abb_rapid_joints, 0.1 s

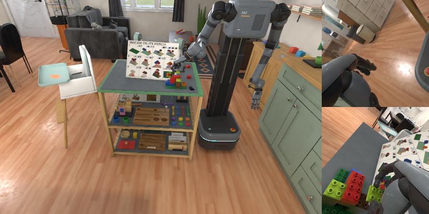R joints -38 12 9 128 -19 -95 92, 215 -498 906, -1 0 -100, -26 -97 1, 15, tips 17 25 108, 26 67 109, 6 45 65, -13 42 58. L joints -28 23 -46 55 42 30 -40, 112 260 535, 19 14 -97, -85 52 -9, 96, tips 17 13 122, 29 -106 123, 6 -107 125, -18 -107 121. Torso joints 771. Base. Camera 1532 -633 1520, -81 1 -59, -1 100 2
T_ROB_R: MoveAbsJ [-38.1,12.1,9.1,127.5,-18.7,-94.8,92.2], vmax, fine, tool0;
T_ROB_R: g_MoveTo 14.6;
T_ROB_R: Set_thumb [17.2,24.8,107.7];
T_ROB_R: Set_index [25.8,66.8,108.8];
T_ROB_R: Set_middle [5.6,44.9,64.7];
T_ROB_R: Set_ring [-13.5,42.2,57.5];
T_ROB_L: MoveAbsJ [-27.9,23.3,-45.8,54.9,42.3,29.7,-40.4], vmax, fine, tool0;
T_ROB_L: g_MoveTo 96.0;
T_ROB_L: Set_thumb [16.9,12.7,121.9];
T_ROB_L: Set_index [29.1,-106.0,123.5];
T_ROB_L: Set_middle [5.6,-107.0,124.6];
T_ROB_L: Set_ring [-18.0,-107.0,121.0];
Set_torso [770.9];
Set_base [0.0,0.0,0.0];

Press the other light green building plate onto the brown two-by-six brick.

T_ROB_R: MoveAbsJ [-38.1,12.0,9.1,127.5,-18.7,-94.8,92.2], vmax, fine, tool0;
T_ROB_R: g_MoveTo 0.0;
T_ROB_R: Set_thumb [18.1,27.9,106.1];
T_ROB_R: Set_index [25.9,62.9,106.9];
T_ROB_R: Set_middle [5.6,44.9,64.6];
T_ROB_R: Set_ring [-13.4,42.2,57.5];
T_ROB_L: Set_middle [5.6,-106.9,124.6];
Set_base [-0.2,0.0,0.0];
